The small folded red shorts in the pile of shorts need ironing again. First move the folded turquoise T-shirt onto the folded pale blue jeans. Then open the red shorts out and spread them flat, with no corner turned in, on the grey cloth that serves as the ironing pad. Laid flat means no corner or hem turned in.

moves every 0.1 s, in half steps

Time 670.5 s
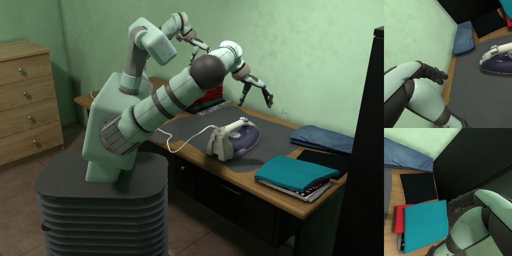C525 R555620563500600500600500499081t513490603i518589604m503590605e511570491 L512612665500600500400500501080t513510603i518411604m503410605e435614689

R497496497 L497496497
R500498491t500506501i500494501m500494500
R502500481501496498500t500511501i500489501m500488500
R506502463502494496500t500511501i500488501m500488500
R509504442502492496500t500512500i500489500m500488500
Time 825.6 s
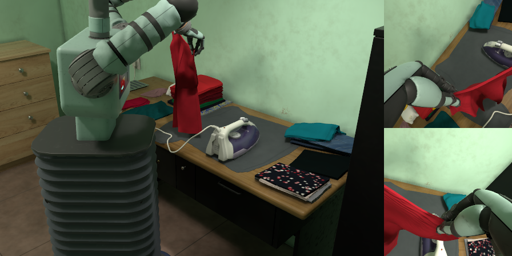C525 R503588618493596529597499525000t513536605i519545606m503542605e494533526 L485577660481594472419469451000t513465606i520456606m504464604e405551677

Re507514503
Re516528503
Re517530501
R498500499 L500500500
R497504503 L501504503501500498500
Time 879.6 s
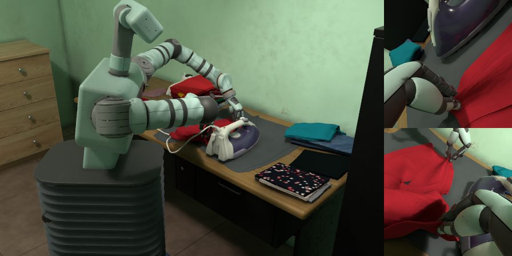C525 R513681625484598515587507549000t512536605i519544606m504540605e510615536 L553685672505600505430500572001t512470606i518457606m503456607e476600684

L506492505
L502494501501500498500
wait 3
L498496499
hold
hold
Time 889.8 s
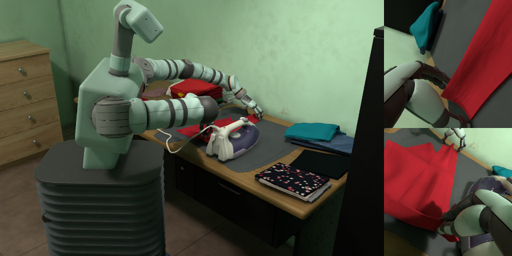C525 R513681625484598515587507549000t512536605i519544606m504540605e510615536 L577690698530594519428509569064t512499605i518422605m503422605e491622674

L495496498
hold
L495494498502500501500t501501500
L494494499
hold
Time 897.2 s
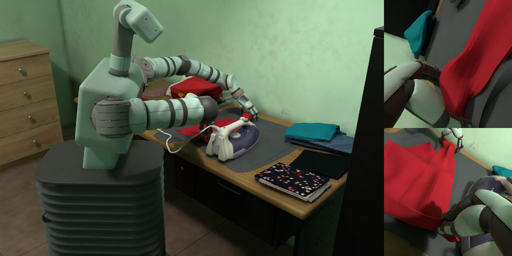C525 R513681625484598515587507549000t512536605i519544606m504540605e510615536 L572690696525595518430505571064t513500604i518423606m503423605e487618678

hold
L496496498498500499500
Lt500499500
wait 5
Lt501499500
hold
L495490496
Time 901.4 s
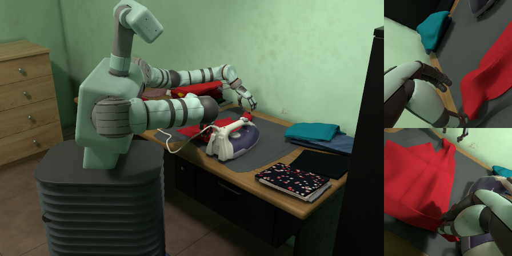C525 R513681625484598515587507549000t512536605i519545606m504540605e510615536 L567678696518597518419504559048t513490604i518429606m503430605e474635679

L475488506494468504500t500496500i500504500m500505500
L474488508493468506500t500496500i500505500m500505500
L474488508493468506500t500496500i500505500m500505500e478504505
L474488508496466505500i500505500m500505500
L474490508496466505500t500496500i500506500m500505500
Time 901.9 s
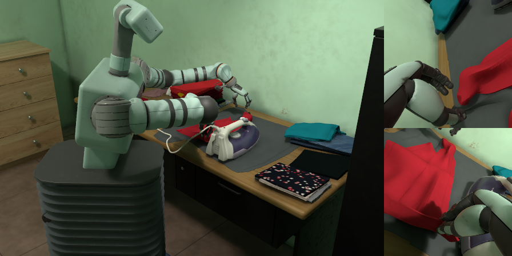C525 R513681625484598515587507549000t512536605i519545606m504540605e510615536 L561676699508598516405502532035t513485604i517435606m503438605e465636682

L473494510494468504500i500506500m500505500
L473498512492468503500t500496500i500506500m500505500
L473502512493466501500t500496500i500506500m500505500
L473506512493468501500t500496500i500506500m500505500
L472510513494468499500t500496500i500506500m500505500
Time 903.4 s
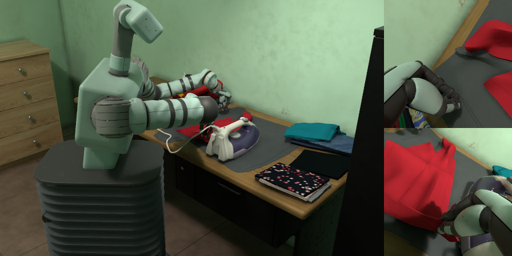C525 R513681625484598515587507549000t512536605i519545606m504540605e510615536 L542685710500600500413500451000t513469605i517459605m503458606e451652677

Li500501500
L498496499500500500500t500495498i500503499m500502499
Lt500496498i500502499m500501499
hold
Lt501496499i500503499
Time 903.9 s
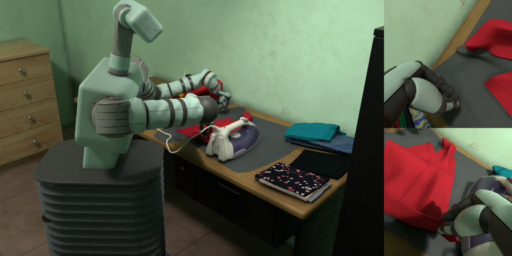C525 R513681625484598515587507549000t512536605i519545606m504540605e510615536 L542685710500600500413500451000t513466604i518458605m503459605e451652676

L497490497500502500500m500501500
L498484495499504502500
L502476492498506504500
L502466490498510504500t500496499
L501460487498512504500
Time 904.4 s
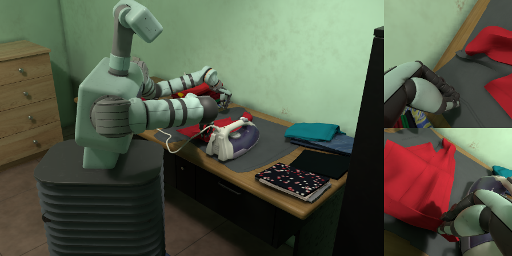C525 R513681625484598515587507549000t512536605i519545606m504540605e510615536 L542680708498600499411498455000t513466605i518458605m503459605e452649678

L501458487498512504500
L501466489498508504500t500497499
L500476491499506502500
L498484495
hold
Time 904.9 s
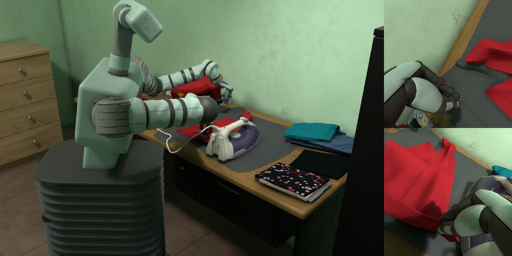C525 R513681625484598515587507549000t512536605i519545606m504540605e510615536 L543673706496600498408495462000t512466605i518458605m503459605e453644681

hold
L499496497
hold
hold
L501496498
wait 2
L498496499
hold
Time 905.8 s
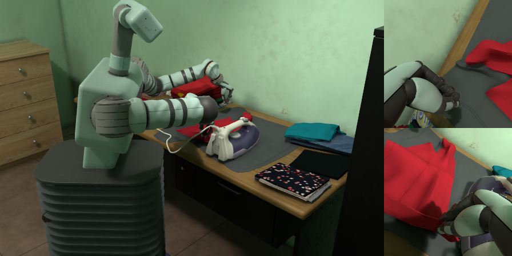C525 R513681625484598515587507549000t512536605i519545606m504540605e510615536 L543673706496600498408495462000t512466605i518458605m503459605e453644681

L500496496500502500500
L505494489499508497500
L513492482498516495500e505496502
L519490473500522491500e505492504
L525488465499528488500e505490504
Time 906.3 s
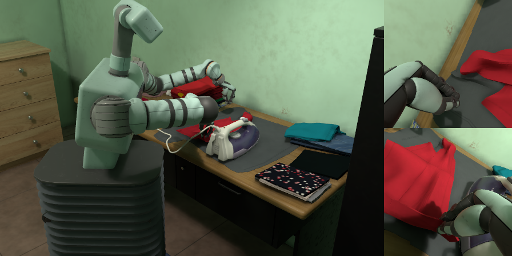C525 R513681625484598515587507549000t512536605i519545606m504540605e510615536 L547672702500600498403500475000t512466605i518458605m503459605e454643682

L529484456497534483500e505490504
L533480451497536479500e506490505
L537476444496538474500e506488505
L539470439494540469500e506486505
L541462440492538464500e508482506
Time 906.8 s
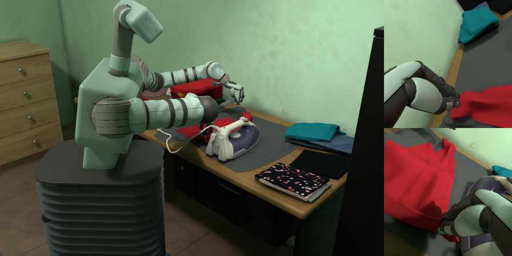C525 R513681625484598515587507549000t512536605i519545606m504540605e510615536 L558667687521597491403522509000t512466605i518458605m503459605e455640683

L540456441492532461500e508482506
L538452447491524458500e506482507
L538450456490516456500e506482507
L536446470490508456500e508480506
L534446487491496458500e508480506
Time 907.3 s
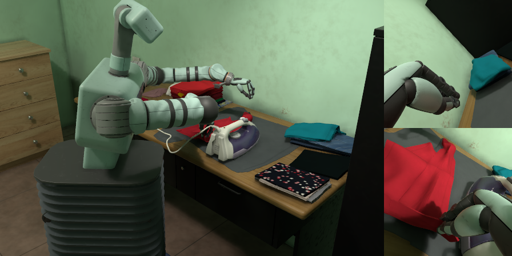C525 R513681625484598515587507549000t512536605i519545606m504540605e510615536 L570654676554581478421558521000t512466605i518458605m503459605e456633686

L532452506492484464500e511480505
L528462521491476472500e509480504
L523470537492468479500e509478504
L516482551494462489500t501496499
L510496560498458499500e509474504
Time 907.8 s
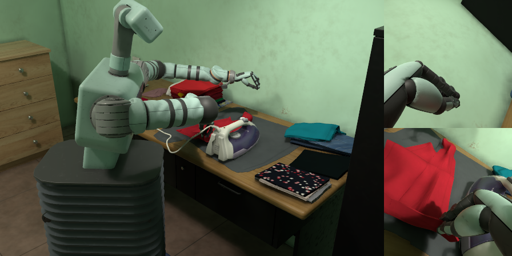C525 R513681625484598515587507549000t512536605i519545606m504540605e510615536 L578647686573568492432573497000t512466605i518458605m503459605e457626687

L500508562498456508500e509472504
L490520561498456519500e509472504
L480530559498460528500e512470503
L469540554499464535500e510470502
L457544546500468539500i499502499e508472502
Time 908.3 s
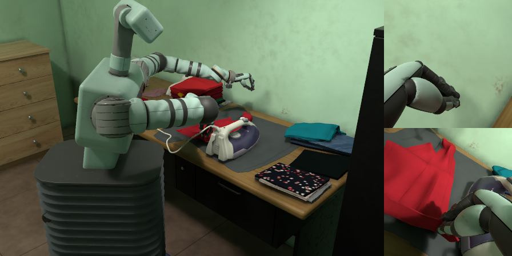C525 R513681625484598515587507549000t512536605i519545606m504540605e510615536 L573656704553583516423555469000t513466605i518458605m503459605e459617689

L448548536498472543500e508476502
L445544528498476543500i499503499e506476501
L444542516496482542500e504480500
L443536509494488541500e504482500
L446530504493492539500
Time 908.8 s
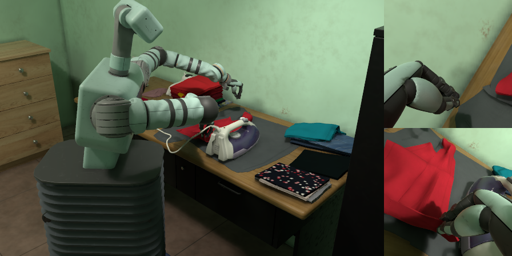C525 R513681625484598515587507549000t512536605i519545606m504540605e510615536 L557670710514597520414521454000t512466605i517458605m503459605e459610689

L450524499493494534500i500503499
L458516496494496528500
L467512496494496522500
L476506495495498515500
L485500495498500508500
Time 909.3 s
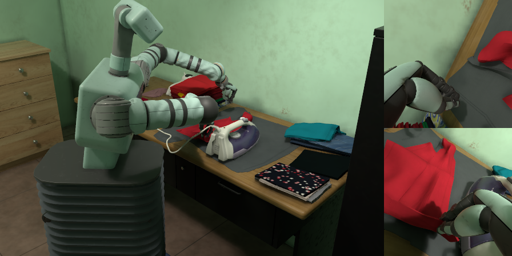C525 R513681625484598515587507549000t512536605i519545606m504540605e510615536 L547674710492599515413501451000t513466605i518458605m503459605e459607689

L493498497
hold
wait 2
Lt500497499i500502499
hold
Lt500498499
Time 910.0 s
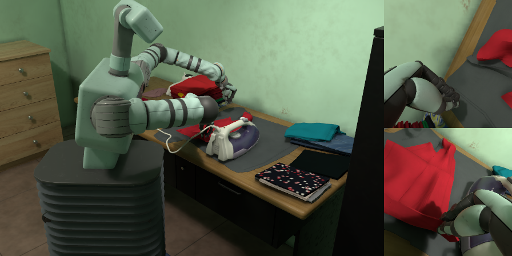C525 R513681625484598515587507549000t512536605i519545606m504540605e510615536 L547675710492598515413500451000t512467605i518460605m503459605e459607689

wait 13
Lt501496498
Li500499500
hold
L501502498
L511514501498500499500
L522528501496498498500
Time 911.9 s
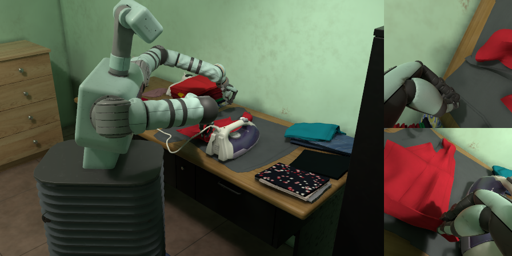C525 R513681625484598515587507549000t512536605i519545606m504540605e510615536 L549677710492599514413500451000t512467604i518460605m503460605e460609689

L531544503496498498500
L532548502496500498500t500497499
L522540499
L509528500
L500518500
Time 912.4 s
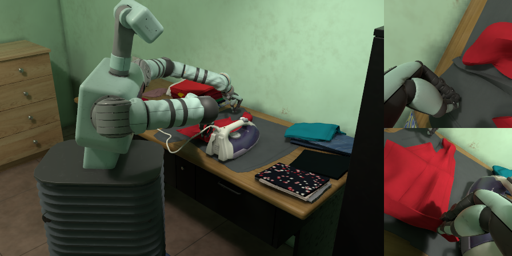C525 R513681625484598515587507549000t512536605i519545606m504540605e510615536 L555689711493599512413499451000t512467604i518460605m503460605e467622686

L494512499
L490508502
L488504503
L484498506
L481496509t502481492i499512494m501507497
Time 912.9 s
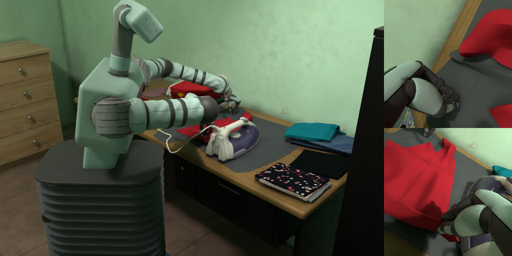C525 R513681625484598515587507549000t512536605i519545606m504540605e510615536 L553691712493599512413500451000t512467604i518460605m503460605e466623686

L480496511t505467481i497522486m501512493
L480496511t507461473i496527481m501514491
L481496509
L481494509t508466475
L481496509t508467476i496521484
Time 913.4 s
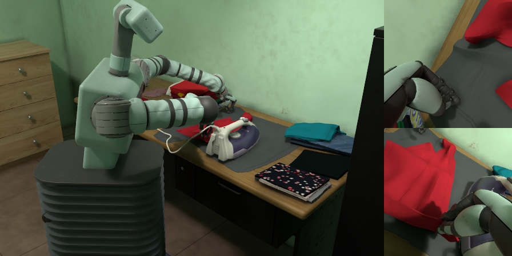C525 R513681625484598515587507549000t512536605i519545606m504540605e510615536 L548691716493599512413500451000t510461602i517467602m504460605e462620688

L484496506t509466477i496521485
L487496505t509466476
L492494503
Li496521484
hold
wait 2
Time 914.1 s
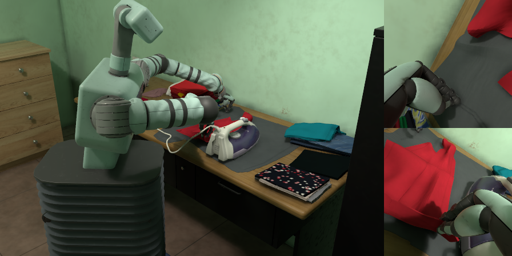C525 R513681625484598515587507549000t512536605i519545606m504540605e510615536 L546691717493599512413500451000t510461602i517467602m504460605e461619688

Lt504482491i500506496m500506496
Lt503486494i500504498m500504497
Lt504481490i501507496m500506496
L496496498t504488494i502505498m501505497
L494496499t504496499i503504499m501505499
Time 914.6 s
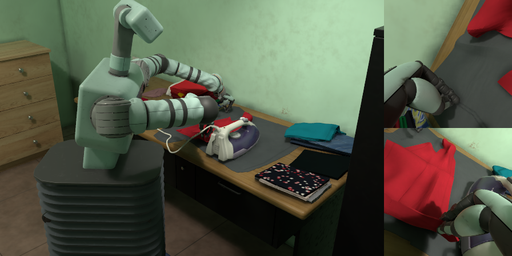C525 R513681625484598515587507549000t512536605i519545606m504540605e510615536 L546691717493599512413500451000t509460602i518465603m501458605e460619688

L493496501t506481490i500514492m503510495
L490492502t507469478i495519487m503515491
L490488502t508467476i496519486m503515490
L491480500i497520485
L493476497t507472479m502516490
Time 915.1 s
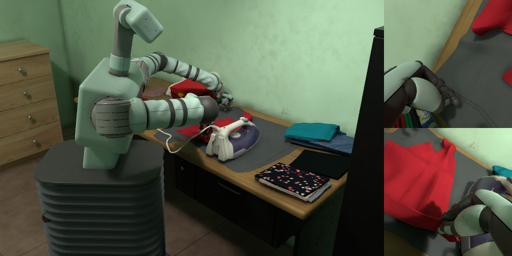C525 R513681625484598515587507549000t512536605i519545606m504540605e510615536 L544688718493599512413500451000t511454599i516469601m503459606e459616689

L495480496t507474480i497518486
L497484497t505483489i500509493m501510493
Lt503488495i500505496m501508495
L496494498t503489496i501504496
Lt501496500i501500498m500505497
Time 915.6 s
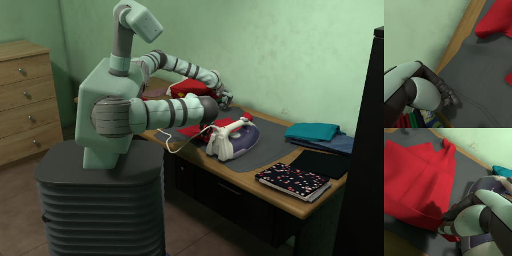C525 R513681625484598515587507549000t512536605i519545606m504540605e510615536 L544686718493599512413500451000t510455601i516467600m501459605e459614689

Lt501503504i503496500m501502499
Lt500509505i504493502m501501500
Li502493502
Lt498511503i502493503m501500500
L499492493498502499500t498513503i502497501m501498500
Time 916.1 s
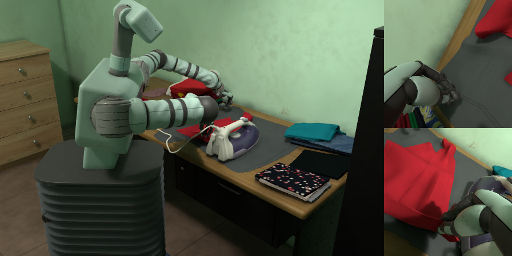C525 R513681625484598515587507549000t512536605i519545606m504540605e510615536 L544686718493599512413500451000t512455603i520462601m502457607e458614689

L500486485496504500500t498523504i503486503m500488501
L502480472495506502500t497530505i503473503m498476501
L502476461492510503500t498532503i502473502m499473501
L501476454490512502500t500521500i500478500m501482499
L500478452490512502500m502492498
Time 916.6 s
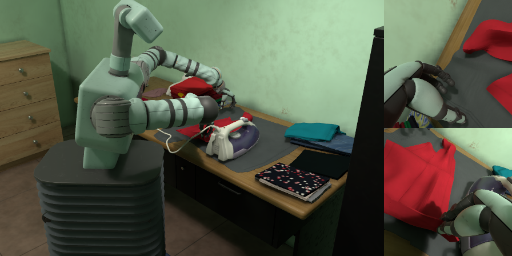C525 R513681625484598515587507549000t512536605i519545606m504540605e510615536 L545682708492599506409495458045t509489607i523432604m502431607e458610689

L498484457492512503500t502505498i498494500
L497492463492510503500i497498501
L497496468492508503500i497500501
L495498467494510504500
L495498467494510504500t501500500
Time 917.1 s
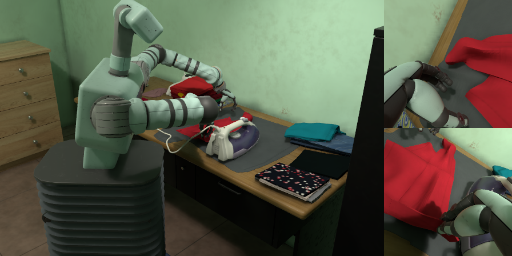C525 R513681625484598515587507549000t512536605i519545606m504540605e510615536 L544681699489599500406489468050t511492605i519429605m503430606e458608689

L495498467495508502500i499500501
L496498470495508502500t501500500
L496498474495508502500t501500499i499500500
L497498479495506502500i499501500
L496496485
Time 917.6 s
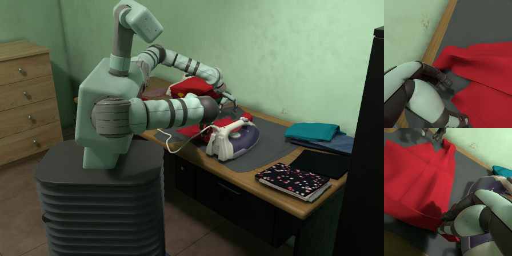C525 R513681625484598515587507549000t512536605i519545606m504540605e510615536 L543682692486599496404486475050t512492604i518429605m503430606e458608689

L498496490
L498496495
hold
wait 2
L498496499500502500500
L496498498
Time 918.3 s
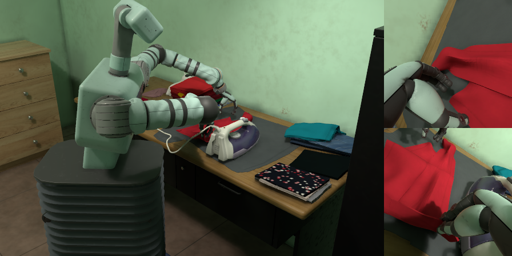C525 R513681625484598515587507549000t512536605i519545606m504540605e510615536 L544682691486599496404486475050t512492604i518430605m503430606e458608689

L496504498500500500500
L498510499
L498516499
L496518498
L496518498
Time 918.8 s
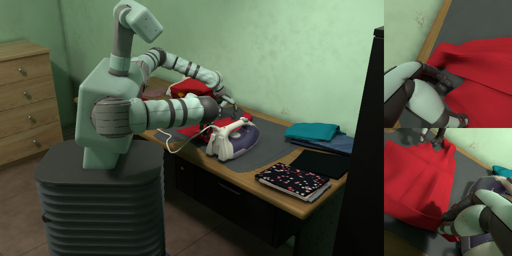C525 R513681625484598515587507549000t512536605i519545606m504540605e510615536 L543687692486599496404486475050t512492604i518430605m503430606e458611689

L494514499
L490506498
L488500497
L489496495
L491496496
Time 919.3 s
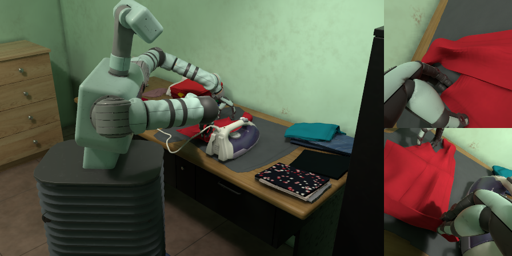C525 R513681625484598515587507549000t512536605i519545606m504540605e510615536 L541689691486599496404486475050t512492604i518430605m503429606e457611689

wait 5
L496494498
hold
hold
hold
Lt500494500i500505500m500506499
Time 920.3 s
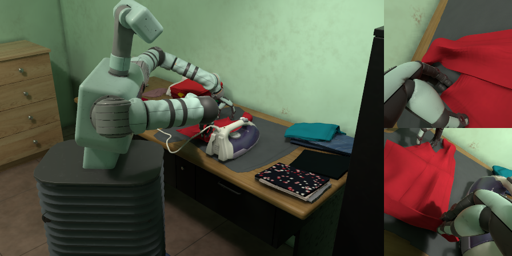C525 R513681625484598515587507549000t512536605i519545606m504540605e510615536 L541688691486599496404486475050t512492604i518430605m503429606e457611689

hold
Li500505500
Lt500496500i500505500m500505500
Lt500496500i500505500m500505500
Lt500496500i500505500
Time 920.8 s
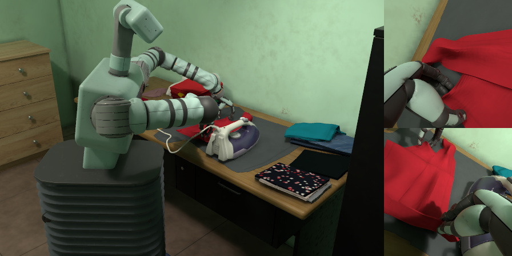C525 R513681625484598515587507549000t512536605i519545606m504540605e510615536 L541688691486599496404486475035t512485604i518437605m503437605e457611689

Lt500496500i500505500m500505500
Lt500496500i500505500m500504500
Lt500496500i500505500m500504500
Lt500496500i500506500m500505500
Lt500496500i500506500
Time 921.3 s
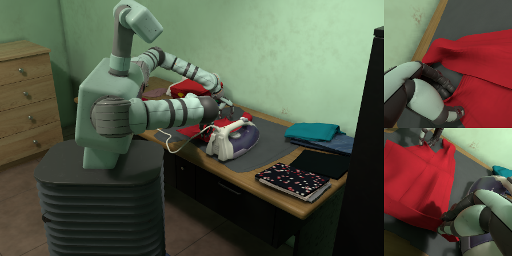C525 R513681625484598515587507549000t512536605i519545606m504540605e510615536 L541688691486599496404486475023t513480604i518444606m503444605e457611689

Lt500496500i500506500m500505500
Lt500496500i500506500m500505500
Lt500496500i500506500m500505500
Lt500496500i500506500m500505500
Lt500496500i500507500m500505500
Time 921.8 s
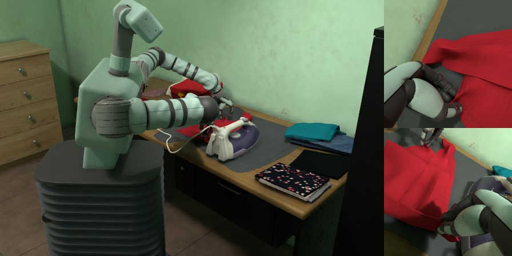C525 R513681625484598515587507549000t512536605i519545606m504540605e510615536 L541688691486599496404486475010t513474604i518452606m503451605e457611689

Lt500496500i500507499m500505500
Lt500495500i500507498m500505500
Lt500495500i500506498m500505500
Lt500494500m500505500
Lt500498500i500501500m500506500
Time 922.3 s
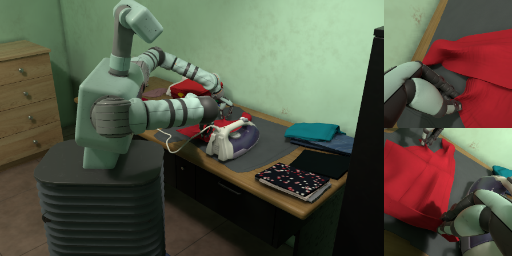C525 R513681625484598515587507549000t512536605i519545606m504540605e510615536 L541688691486599496404486475002t513472605i518457606m503457606e457611689

Lt501488496i499507497m501504498
Lt503471487i497519491m501509494
Lt506458474i496528483m502514490
Lt507455471i495531481m502516490
Lm502514491
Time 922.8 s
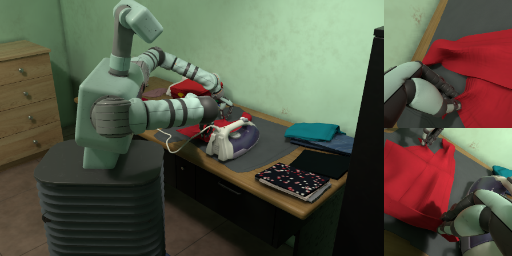C525 R513681625484598515587507549000t512536605i519545606m504540605e510615536 L541688691486599496404486475000t512470605i518457606m503460605e457611689

Lm502514491
Li495530480
hold
hold
hold
hold
hold
L496496498
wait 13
L498492499
L498488504500498500500
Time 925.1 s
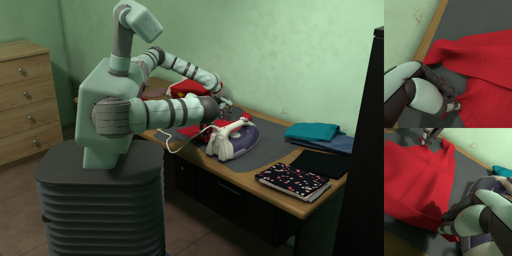C525 R513681625484598515587507549000t512536605i519545606m504540604e510615536 L541688692486599496404486475000t512470605i518458606m504460605e457611689

L500484509500494500500
L501480512500494500500
L501476512500494500500
L501476512501494498500
L500480509501496498500
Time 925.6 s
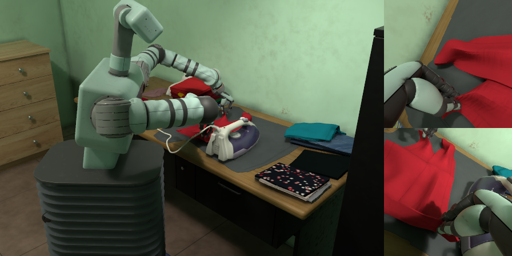C525 R513681625484598515587507549000t512536605i519545606m504540604e510615536 L542683695487599495406486470000t512470605i518458605m504460605e457608689

L500486504500496500500m501515491
L499492502
hold
Lt507456470
hold
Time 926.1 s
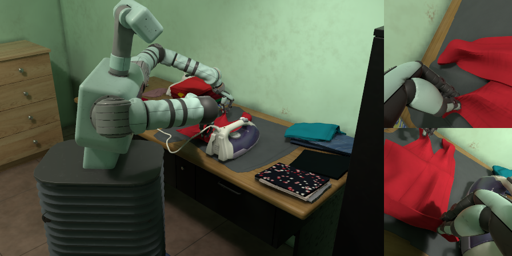C525 R513681625484598515587507549000t512536605i519545606m504540604e510615536 L542683696486599495406486468000t512470605i518458605m504461605e457607689

hold
hold
Lt508456471
hold
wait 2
L498494504500498500500
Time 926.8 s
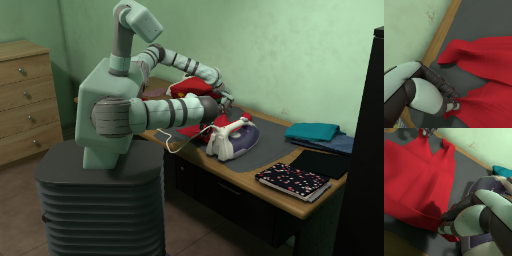C525 R513681625484598515587507549000t512536605i519545606m504540604e510615536 L542683696486599495406486468000t511470605i518459605m504461605e457607689

L500492509500496500500
L501492516500490500500
L502490525501486498500
L503488532503482499500
L503488537502480501500
